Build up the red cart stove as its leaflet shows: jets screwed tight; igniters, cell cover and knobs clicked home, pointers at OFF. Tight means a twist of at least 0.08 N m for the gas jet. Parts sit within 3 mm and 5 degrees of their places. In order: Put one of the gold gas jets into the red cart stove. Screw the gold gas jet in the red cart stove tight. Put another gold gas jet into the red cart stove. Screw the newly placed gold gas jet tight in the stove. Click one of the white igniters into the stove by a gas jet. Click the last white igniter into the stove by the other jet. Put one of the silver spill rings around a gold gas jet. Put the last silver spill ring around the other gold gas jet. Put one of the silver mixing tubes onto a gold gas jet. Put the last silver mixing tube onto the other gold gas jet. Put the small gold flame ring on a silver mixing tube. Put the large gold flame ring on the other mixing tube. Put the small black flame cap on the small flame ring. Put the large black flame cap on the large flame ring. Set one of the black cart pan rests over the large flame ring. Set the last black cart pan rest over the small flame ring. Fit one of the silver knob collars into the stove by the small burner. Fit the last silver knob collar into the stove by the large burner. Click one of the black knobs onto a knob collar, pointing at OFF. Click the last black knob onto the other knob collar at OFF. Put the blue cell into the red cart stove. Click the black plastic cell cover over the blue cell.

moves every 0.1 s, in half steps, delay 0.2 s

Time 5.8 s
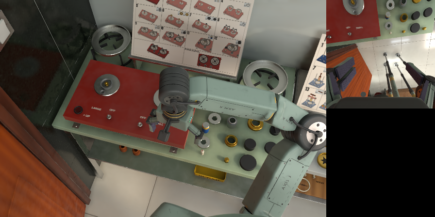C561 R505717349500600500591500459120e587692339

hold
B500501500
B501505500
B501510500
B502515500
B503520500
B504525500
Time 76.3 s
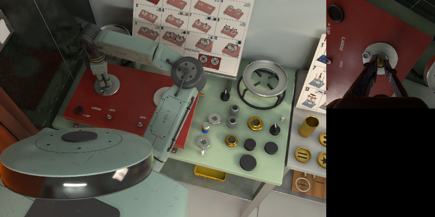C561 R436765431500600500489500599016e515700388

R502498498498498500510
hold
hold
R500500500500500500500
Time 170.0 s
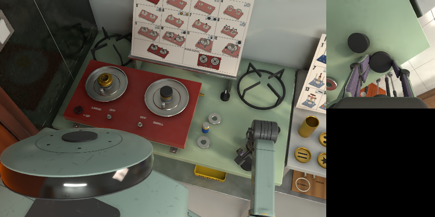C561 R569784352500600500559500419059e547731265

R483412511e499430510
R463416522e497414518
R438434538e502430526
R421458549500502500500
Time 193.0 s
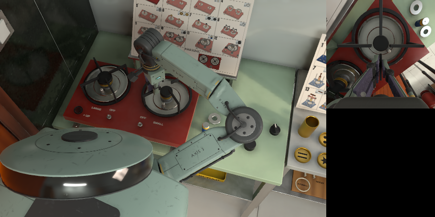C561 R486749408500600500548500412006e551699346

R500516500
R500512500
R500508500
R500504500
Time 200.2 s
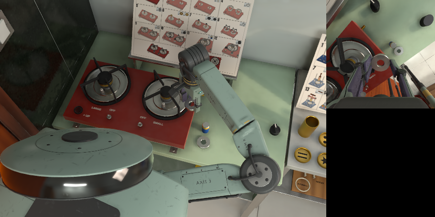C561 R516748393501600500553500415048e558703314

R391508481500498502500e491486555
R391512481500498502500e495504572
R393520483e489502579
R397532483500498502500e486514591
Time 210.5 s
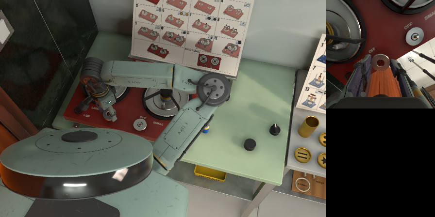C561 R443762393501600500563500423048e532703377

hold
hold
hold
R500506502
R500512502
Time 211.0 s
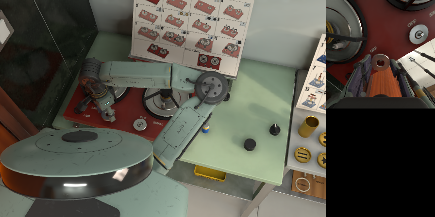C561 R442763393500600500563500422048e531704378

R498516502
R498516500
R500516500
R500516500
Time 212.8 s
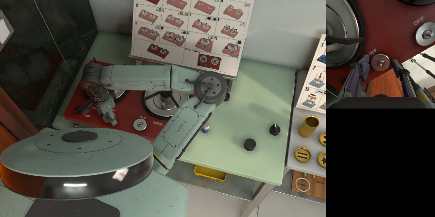C561 R442769394500600500563500422059e531707379

R516426501500500500492
R546432497
R578448495500498500500
R598466494
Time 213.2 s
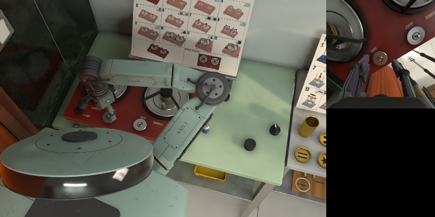C561 R443758394500600500563500422058e532702376

R606480493
R608490491498498498500e562518406
R610496491498496498500e553506394
R612500491e545498385
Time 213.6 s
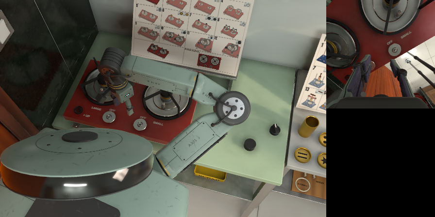C561 R463749393499600501564501423051e546706360

R612500493e535498388
R608500493500498498500e523494394
R608500491e516496399
R610500491500498498500e506488401
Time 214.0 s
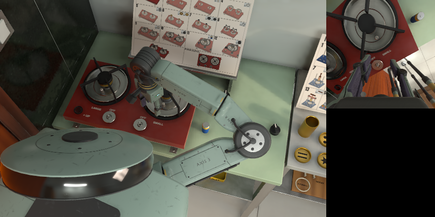C561 R487749391499600500565500424051e556707336

R610500493e501490414
R608498493500498498500e502508432
R608500493e498504438
R608500493500498498500e492490442
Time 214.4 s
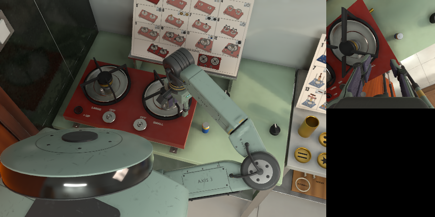C561 R514749389500600500566500425051e559707312

R608498493500498498500e493494454
R608500493
R610502493500498498500e494498472
R608500493e490484477
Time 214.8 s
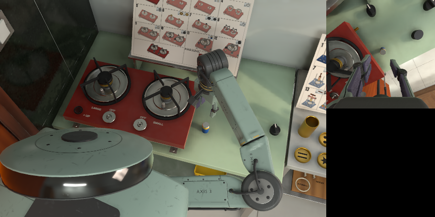C561 R534748388500600500568500426051e558706303

R608498493500498498500e495492486
R610500493e502506496
R610502493500498498500e504512504
R608504493e505512510
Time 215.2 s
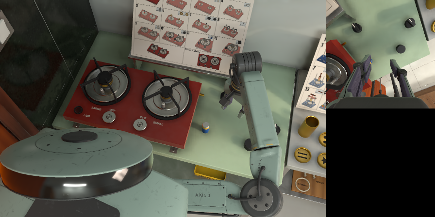C561 R558748387499600499569500427051e557706299

R608510495502498498500e507514516
R606522495
R596536496500498498500
R570560498
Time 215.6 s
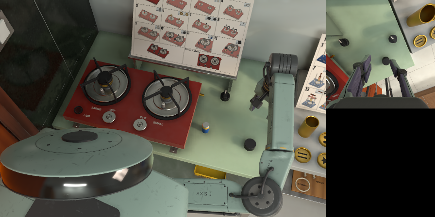C561 R582749385499600500570500428051e558708300

R542584499
R518586503
R504576504
R498552502
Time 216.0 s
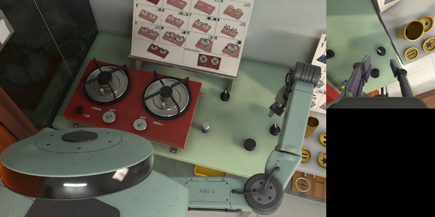C561 R598762384499600499570500429051e560715304

R498532502
R500516502
hold
hold
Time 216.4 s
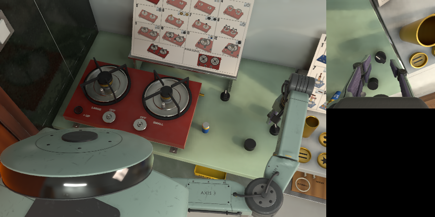C561 R598775384500600500570500429051e561722303

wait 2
R498512498
R498524498
R498534498
R500536498
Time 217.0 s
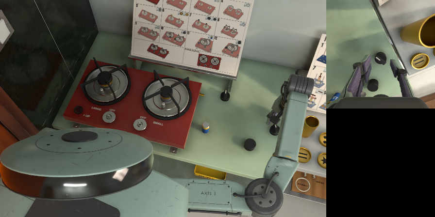C561 R598775384500600500570500429051e561722302

R500528498
R500518500
R500508500
hold
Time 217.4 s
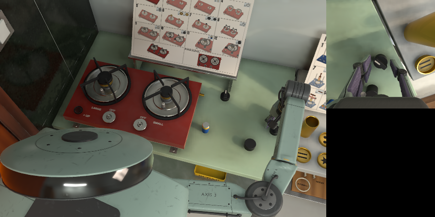C561 R598783384500600500570500429051e561726302

hold
R500500500500500500460
R500500500500500500460
R500500500500500500460
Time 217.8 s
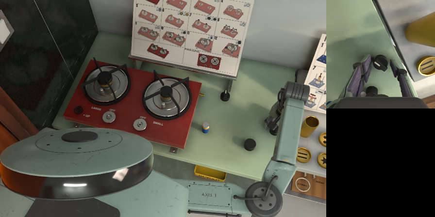C561 R598784384500600500570500429049e561726301

R500500500500500500460
R500500500500500500463
hold
hold
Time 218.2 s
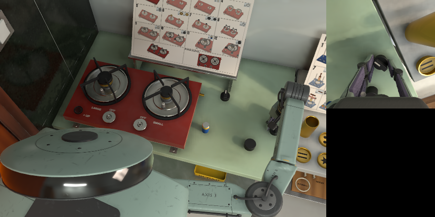C561 R598784384500600500570500429037e561726301

hold
R498488500
R490474501
R466460500500502500500
R440452502500506500500
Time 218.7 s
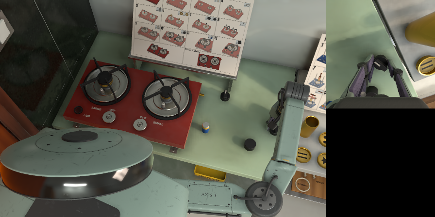C561 R598783384500600500570500429037e561726301

R420452501500508500500
R406454502500508502500
R398458502500508502500
R398462502498508502500
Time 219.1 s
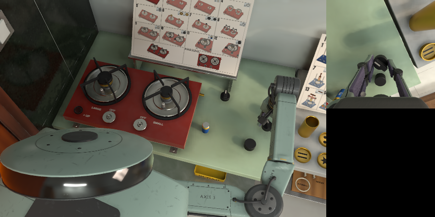C561 R587773384501600500568499426037e560720298

R396464501498508502500
R396466501500508502500
R396466503500508502500
R396468503500508504500
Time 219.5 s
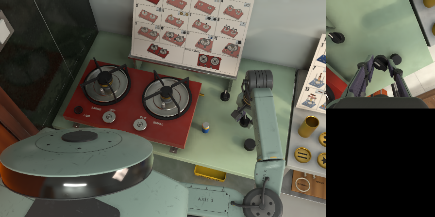C561 R564765384501600500563499422037e558714295

R396468503500508504500
R396468503500508502500
R392466503498508502500
R396466503498510502500
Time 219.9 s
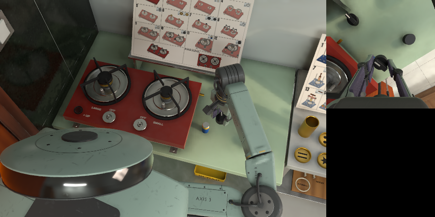C561 R542758384501600500558500419037e557709296

R396466503500510502500
R396466503500508502500
R394466503500508502500e498476558
R394468503500508502500e498484568
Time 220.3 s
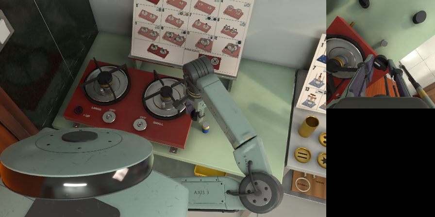C561 R519750384501600500552499415037e556700302

R392470503500508502500e499492582
R392474503500508502500e491484587
R392482503500508502500e486486595
R398496502498508502500e485500603
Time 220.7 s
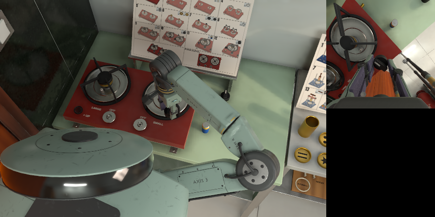C561 R496743384501600500547500412037e555695317

R414528501498508502500e488516595
R442562502e497536576
R470574502e509556554
R490570501e512552529
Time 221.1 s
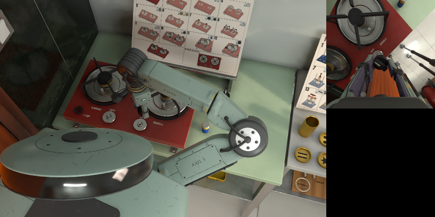C561 R475744384501600499542499409037e551694338

R498550500
R500530500
R500514500
hold
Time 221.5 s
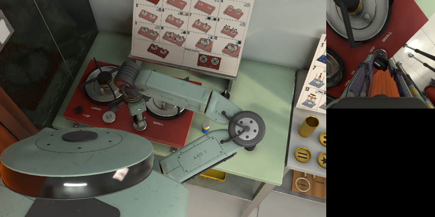C561 R471758385500600499541499409037e552703345

hold
hold
hold
R500508502
R500516502502498500500
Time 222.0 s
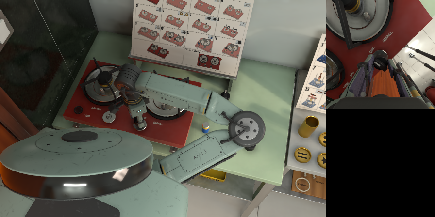C561 R471760385500600499541499409037e552704346

R500520502
R500518500
R500516500
R500516500
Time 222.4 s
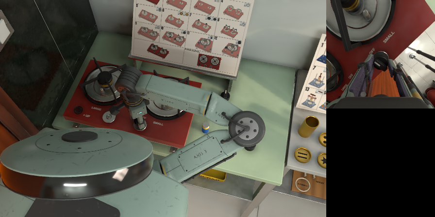C561 R471764385500600500542500409037e553705346

R500516500
R500516500
R500520500
R500524500
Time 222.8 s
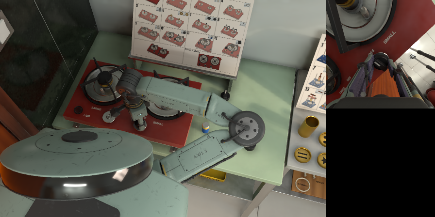C561 R471766385500600500542500409037e553706346

hold
hold
R500506500
R500496500
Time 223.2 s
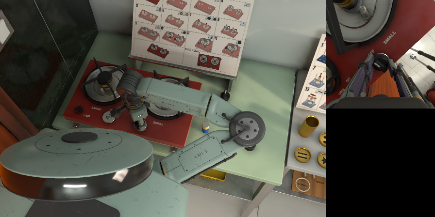C561 R471767385500600501542500409037e553707346

R498494500
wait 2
R500496500
R500500500498500500510
hold
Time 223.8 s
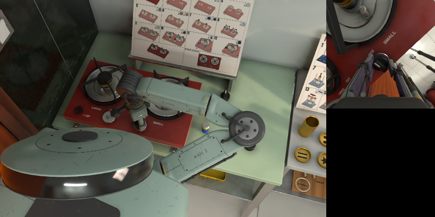C561 R471767385500600500542500409036e553707346

hold
hold
hold
hold
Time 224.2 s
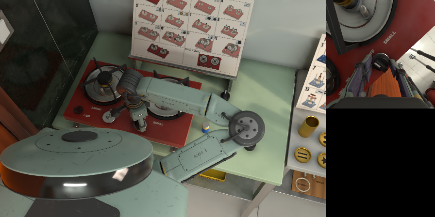C561 R471767385500600500542500409047e553706346

R500488500
R500470500
R508446503502498500500
R523430509502496498504
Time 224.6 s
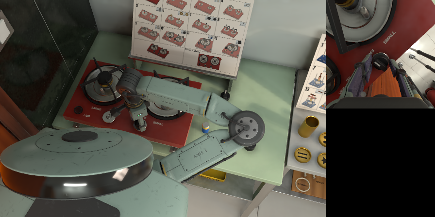C561 R471764385500600500542500409047e553705346

R551434519502488494500
R580452531503480492500
R599470538505476490500e519516451
R605482539507476490500e512496437
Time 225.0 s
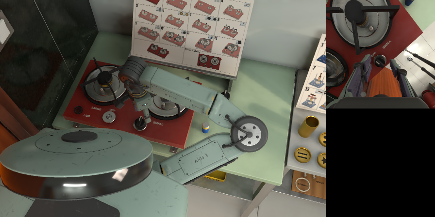C561 R479751388503600502548500412051e553703342

R605490539507474488500e512498439
R607494539509474487500e511512449
R605500539509474489500e506500443
R607500541509474489500e505500448
